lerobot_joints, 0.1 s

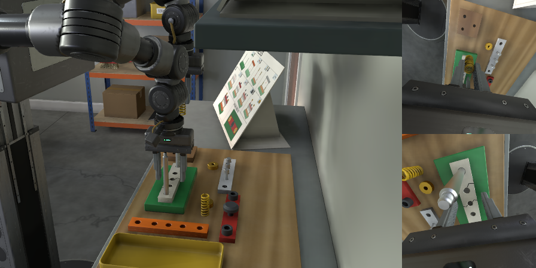R joints 97 11 -117 99 -64 3 77, 498 -96 69, 0 0 -100, -98 -18 0, 50. L joints 115 7 -109 106 -68 19 109, 471 53 218, 0 0 -100, 98 18 0, 19. Torso joints 794. Base. Camera 873 -951 588, -30 87 -40, 94 33 1
{"right_j1.pos": 97.4, "right_j2.pos": 10.5, "right_j3.pos": -116.7, "right_j4.pos": 98.7, "right_j5.pos": -64.0, "right_j6.pos": 3.4, "right_j7.pos": 76.7, "right_grip.pos": 46, "left_j1.pos": 115.0, "left_j2.pos": 7.1, "left_j3.pos": -109.0, "left_j4.pos": 105.8, "left_j5.pos": -68.2, "left_j6.pos": 19.5, "left_j7.pos": 108.7, "left_grip.pos": 17, "t1.pos": 794.5, "forward.pos": 0.0, "left.pos": 0.0, "turn_left.pos": 0.0}

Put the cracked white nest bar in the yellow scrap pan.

{"right_j1.pos": 97.0, "right_j2.pos": 10.5, "right_j3.pos": -116.8, "right_j4.pos": 98.3, "right_j5.pos": -63.8, "right_j6.pos": 3.3, "right_j7.pos": 76.4, "right_grip.pos": 46, "left_j1.pos": 115.0, "left_j2.pos": 7.1, "left_j3.pos": -109.0, "left_j4.pos": 105.8, "left_j5.pos": -68.2, "left_j6.pos": 19.5, "left_j7.pos": 108.6, "left_grip.pos": 14, "t1.pos": 794.4, "forward.pos": 0.2, "left.pos": 0.0, "turn_left.pos": 0.0}
